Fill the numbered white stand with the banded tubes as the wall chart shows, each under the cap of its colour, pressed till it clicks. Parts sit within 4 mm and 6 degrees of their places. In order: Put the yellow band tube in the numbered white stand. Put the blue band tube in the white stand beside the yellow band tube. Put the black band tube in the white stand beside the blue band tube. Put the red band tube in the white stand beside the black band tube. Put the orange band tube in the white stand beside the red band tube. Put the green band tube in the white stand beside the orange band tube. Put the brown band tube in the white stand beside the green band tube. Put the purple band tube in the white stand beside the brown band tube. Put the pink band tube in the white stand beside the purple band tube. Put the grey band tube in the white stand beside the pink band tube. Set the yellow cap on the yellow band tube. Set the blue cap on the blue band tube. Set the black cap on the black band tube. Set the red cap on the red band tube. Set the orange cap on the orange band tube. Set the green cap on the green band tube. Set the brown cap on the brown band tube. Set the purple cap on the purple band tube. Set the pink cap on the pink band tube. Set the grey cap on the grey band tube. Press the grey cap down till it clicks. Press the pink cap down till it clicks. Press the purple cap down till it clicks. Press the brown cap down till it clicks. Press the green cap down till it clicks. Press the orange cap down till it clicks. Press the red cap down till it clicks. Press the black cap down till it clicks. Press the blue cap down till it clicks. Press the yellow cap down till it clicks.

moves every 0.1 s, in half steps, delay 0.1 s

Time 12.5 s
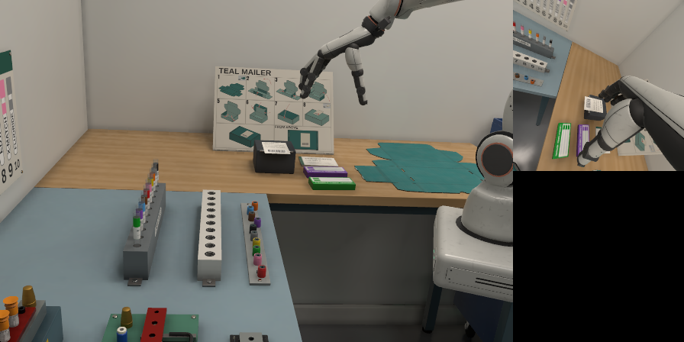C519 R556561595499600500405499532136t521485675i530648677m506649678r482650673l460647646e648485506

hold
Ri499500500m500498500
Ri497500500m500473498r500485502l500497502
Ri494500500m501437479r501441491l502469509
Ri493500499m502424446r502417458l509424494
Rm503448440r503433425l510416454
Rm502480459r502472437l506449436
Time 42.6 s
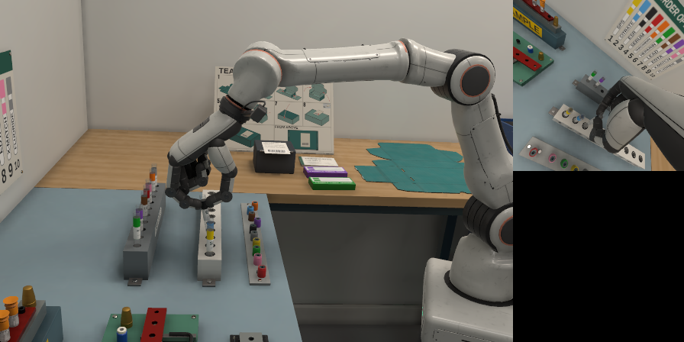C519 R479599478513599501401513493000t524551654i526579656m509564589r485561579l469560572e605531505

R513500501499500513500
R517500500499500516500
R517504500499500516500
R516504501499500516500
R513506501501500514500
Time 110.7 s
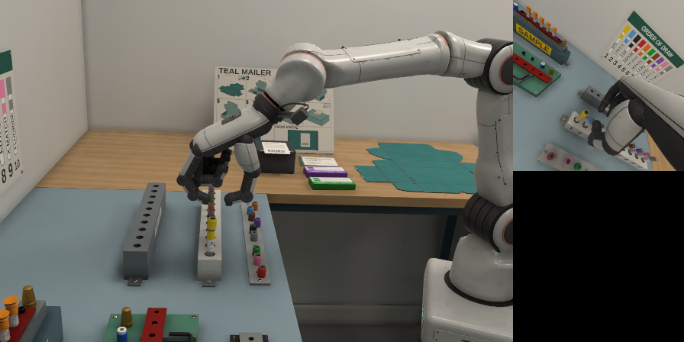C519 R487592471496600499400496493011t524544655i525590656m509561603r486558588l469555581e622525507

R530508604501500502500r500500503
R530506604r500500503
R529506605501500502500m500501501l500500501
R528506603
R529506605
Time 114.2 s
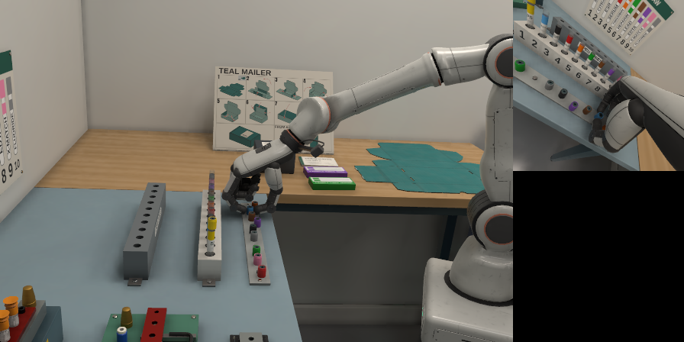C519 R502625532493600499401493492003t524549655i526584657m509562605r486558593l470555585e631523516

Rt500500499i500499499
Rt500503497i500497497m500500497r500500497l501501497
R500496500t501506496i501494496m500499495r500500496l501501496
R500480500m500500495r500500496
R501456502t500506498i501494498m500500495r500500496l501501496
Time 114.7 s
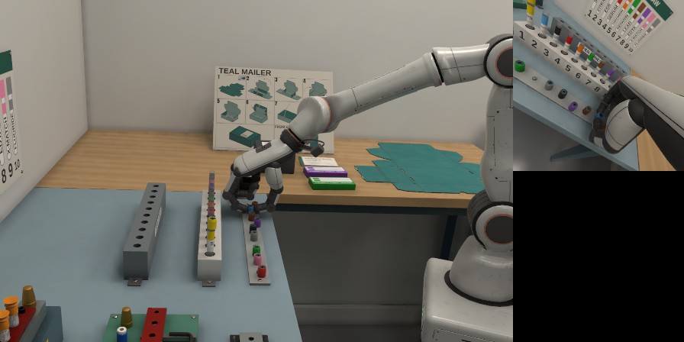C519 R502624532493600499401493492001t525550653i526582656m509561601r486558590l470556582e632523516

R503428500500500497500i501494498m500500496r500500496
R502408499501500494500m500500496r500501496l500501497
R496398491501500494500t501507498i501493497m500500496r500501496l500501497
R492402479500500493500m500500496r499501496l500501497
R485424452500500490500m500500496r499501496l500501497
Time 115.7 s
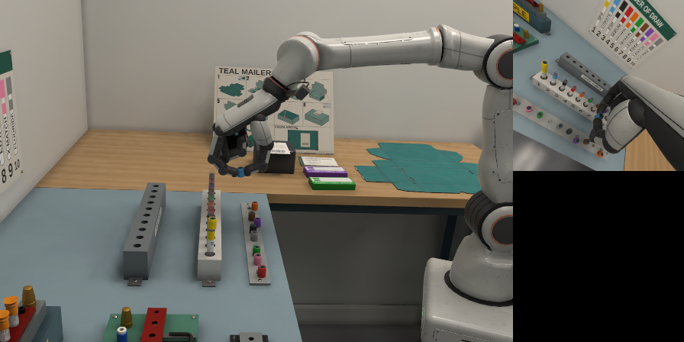C519 R495593508507600501401507493001t524550654i526582656m509563590r486560580l469560572e628523513

R469496402501500487500
R469494402499500488500
R470494403499500488500
R471498405500500490500
R473504418500500490500
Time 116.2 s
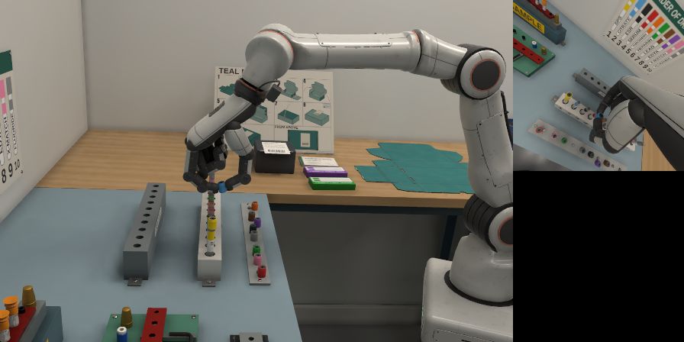C519 R487592482519598502402519493002t524550654i526582656m509564589r486561579l469560572e610529507

R480510438499500491500
R485522466
R491530487499500498500
R497522500499500498500
hold
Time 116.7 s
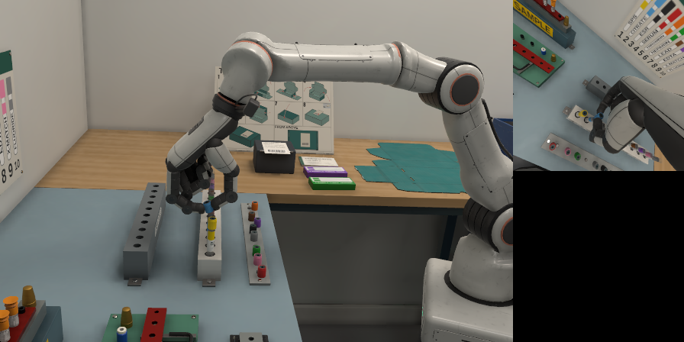C519 R483598470526597502404526493002t524550654i526582656m509564589r486561579l469560572e598535501

hold
hold
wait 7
R504498502
hold
hold
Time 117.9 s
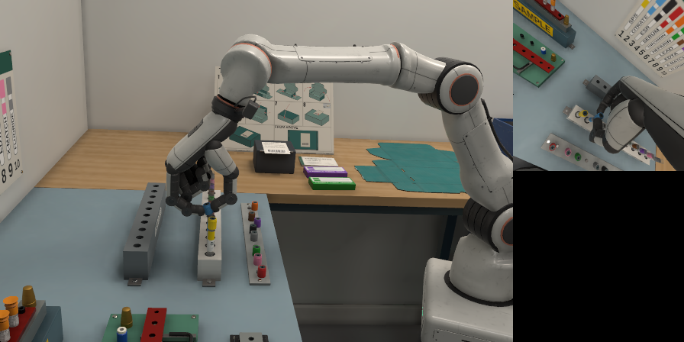C519 R483598470525597502404526493002t524550654i526582656m509564589r486561579l469560572e598535501

hold
R501500502
R503504500500500497500
R503506500
R503506500
R504504502
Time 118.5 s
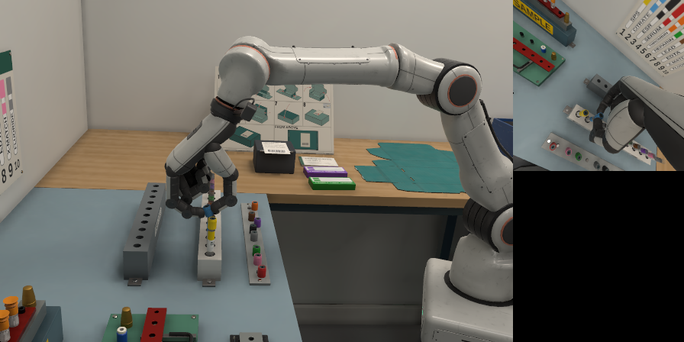C519 R483599470527596502404527493002t524550654i526582656m509564589r486561579l469560572e597536501

R506500501
R508498501
R508498501
R508498501499500506500
R510500503498500518500
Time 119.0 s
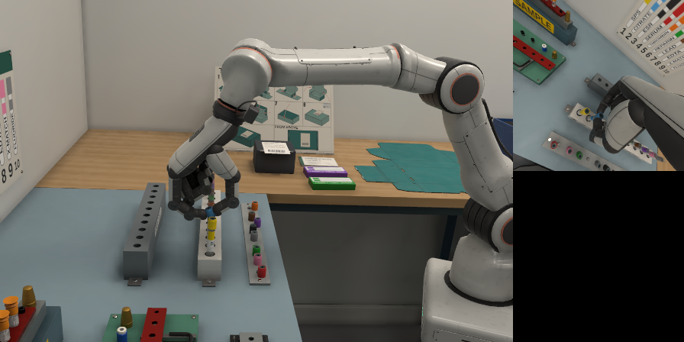C519 R484600470526596502404526493002t524550654i526582656m509564589r486561579l469560572e598535501

R510500503498500528500
R511500502498500528500
R508502501497500527500
R507502503497500527500
R506500501498500521500
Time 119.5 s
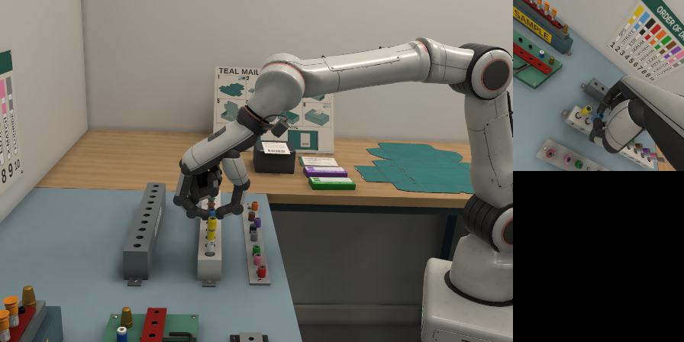C519 R484601470504600500400504493002t524550654i526582656m509564589r486561579l469560572e613528504

hold
hold
hold
hold
hold
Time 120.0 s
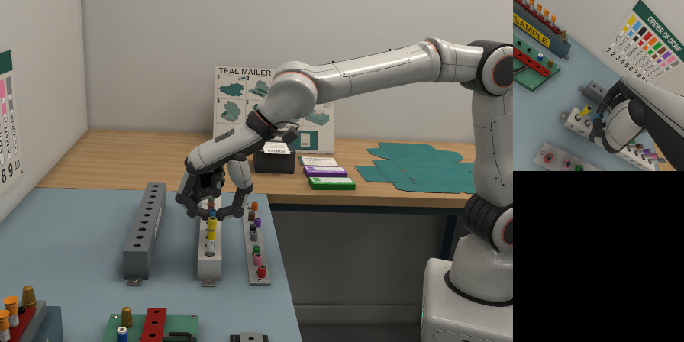C519 R484601470497600499400497493002t524550654i526582656m509564589r486561579l469560572e618526505

Rt501503499i501496499
R503500500t500500499i500499500
Rt500499500i500501500
Rt500499500i500502500
Rt500498500i500502500
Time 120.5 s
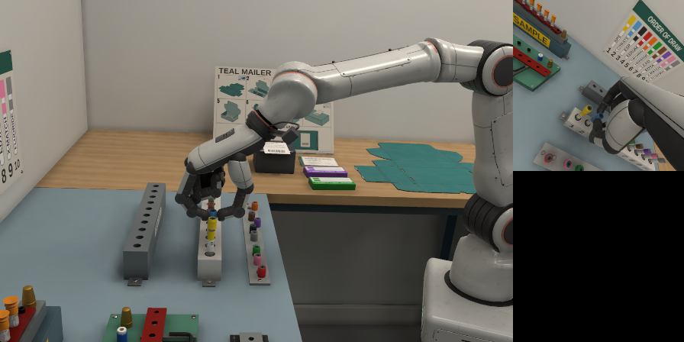C519 R484601470497600499400497493004t524548654i526583657m509564589r486561579l469560572e618526505

R502496503t500497500i500503500
R502480503t500495500i499505499m500498506r500498505l501498505
R502460503t500497501i499505500m500497510l500498505
R509452513500500503500m500497511r500498510l501497508
R518460529m500500509r500498507l500499505
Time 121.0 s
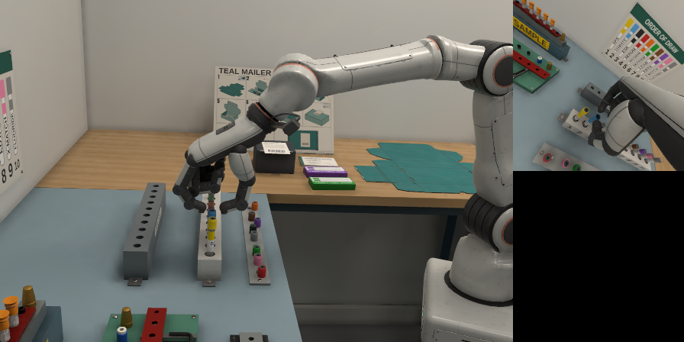C519 R484597470497600499400497493011t524544655i525589656m509561597r486559584l469557576e618526506

R531478554m500501506r500500505l500501504
R544498574501500502500r500500503l501500502
R551510584500500503500m500501502r500500503l501500502
R552512586500498503500
R549514585r500499502l500499502
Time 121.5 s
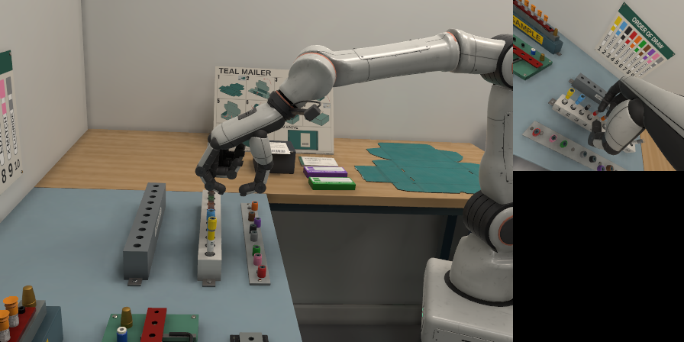C519 R494594487494600499400494493011t524544655i525590657m509562605r486558593l470557582e631523510

R547518582501500502500
R540536570
R532554551501500502500l501500501
R518570529
R508572514
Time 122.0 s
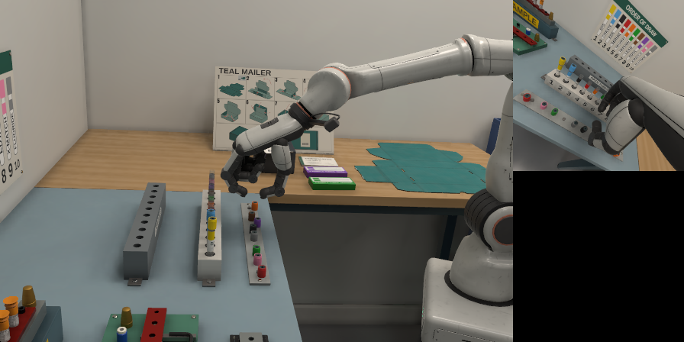C519 R504604505491600499401491492011t524544655i525590657m509562605r486557594l470556585e643522513

R504564505
R501546502
R503522500
R503506500
hold
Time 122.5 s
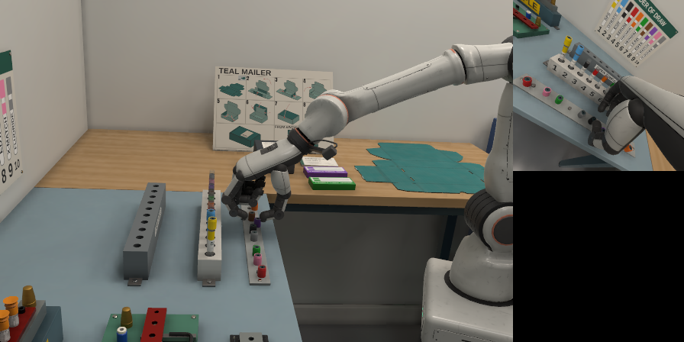C519 R504617506492600499401492492011t524544655i525590657m509562605r486557594l470556585e640522513

hold
hold
R501514502
R501530502t500503500i500497500
R503536500t500505500i500495500
R503530500i501495500
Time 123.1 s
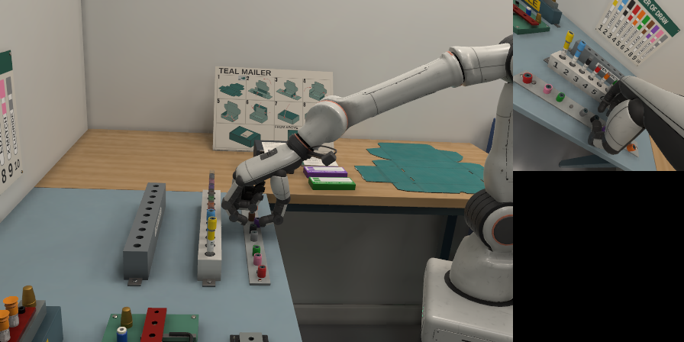C519 R504621506492600500401492492009t524545655i525589657m509562605r486557594l470556585e639522513

R503516500t500503500i501495500
Rt500502500i501495500
Rt500503500i500495500
Rt500500498i500498498r500500499l500500499
Rt501503497i501496497m500500496r500500496l500500497
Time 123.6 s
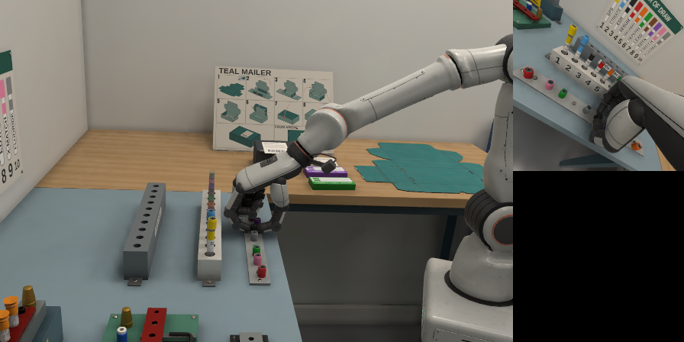C519 R504624506492600500401492492003t524549656i525583658m509562605r486557594l470556585e637522513

R501496502t501506496i501494496l501500496
R501476502m500500495r500500496l501501496
R501452502500500497500t501507498i501494498m500500495r500500496l501501496
R500422500499500496500r500500496
R497404500499500496500m500500496r500501496l500501497
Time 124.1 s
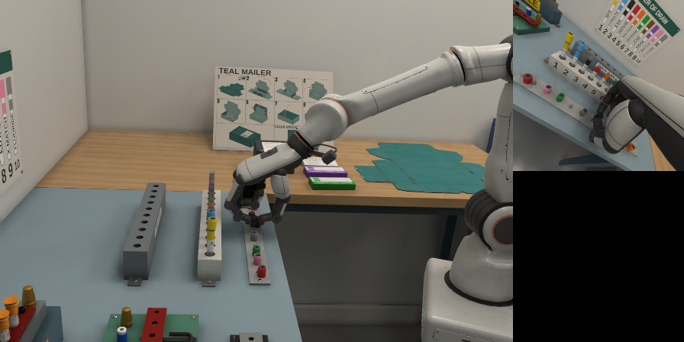C519 R505618506493600500401493492002t525550654i526582656m509562598r486557588l470557579e639522513

R490394490501500494500i501493497m500500496r500501496l500501497
R481402477501500492500
R461428452502500482500t500506498m500500496r499501496l500501497
R441454432501500474500
R429478418502500472500m500501497r499501498l500501498
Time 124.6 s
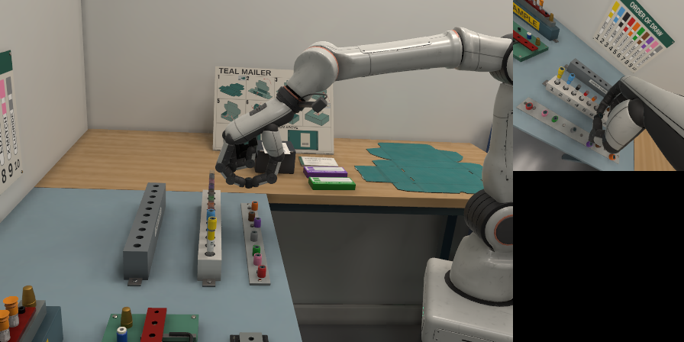C519 R499594499503600500400503492001t525550654i526582656m509562592r486558582l469558574e636522512

R429492415501500474500m500502498r500502498
R438502424501500477500
R450510440502500482500
R467522465499500488500r499502499l500500499
R484530484
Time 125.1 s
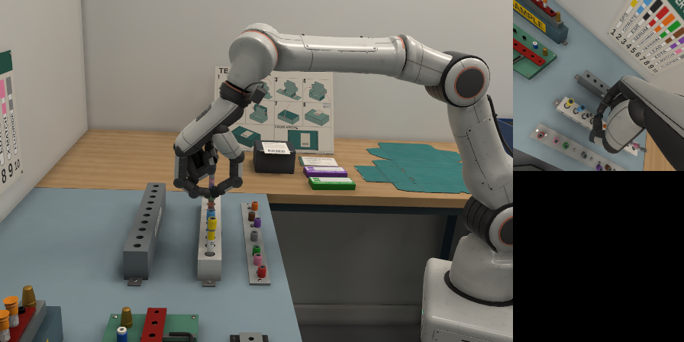C519 R483594479525597503403525493002t524550654i526582656m509564589r486560580l469559573e602533505

R496522501
hold
hold
hold
R503498500
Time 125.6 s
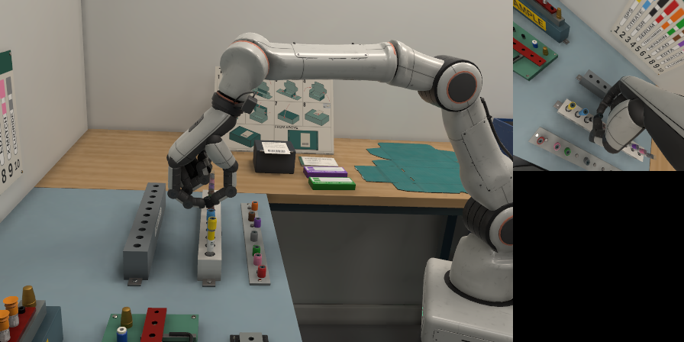C519 R482598479525597502404525492002t524550654i526582656m509564589r485561579l468559572e599535504

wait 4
R501500502
R500504503
R500506503
R502506503
R504504502
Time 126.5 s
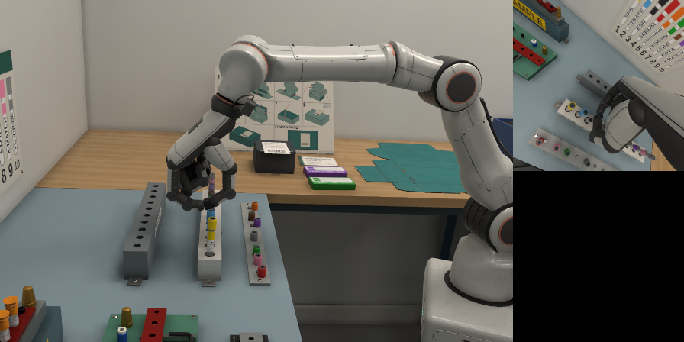C519 R482599479525597502404525492002t524550654i526582656m509564589r485561579l468559572e598535504

R506500501
R508498501
R508498501
R508498501500500507500
R510500500500500520500
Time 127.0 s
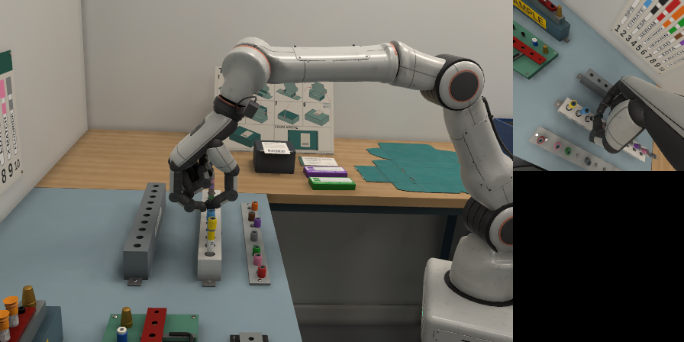C519 R483600479525597502403525493002t524550654i526582656m509564589r485561579l468559572e600534505

R513498501498500528500
R511500502497500530500
R508502501498500528500
R507502500498500528500
R507500500498500521500
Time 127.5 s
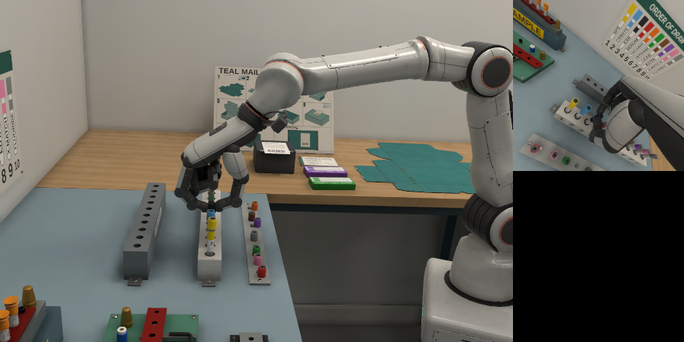C519 R483601479501600500400501493002t524550654i526582656m509564589r485561579l468559572e615527507

R506498501498500511500
hold
hold
hold
hold
R501500502t500503499i500496498
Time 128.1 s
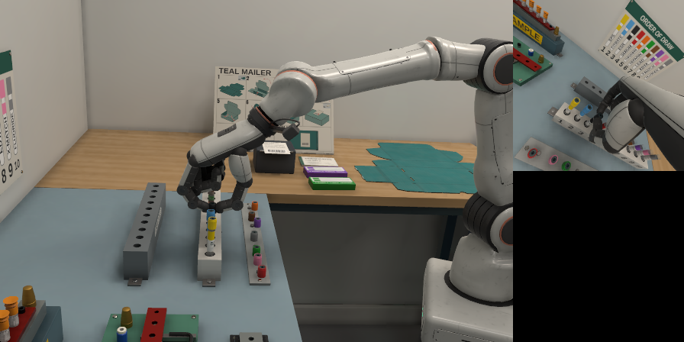C519 R483601479493600500400493493002t524550654i526582656m509564589r485561579l468559572e620525508

Rt500499500i500499500
Ri500501500
Rt500499500i500502500
Rt500498500i500503500
R504496502t500497500
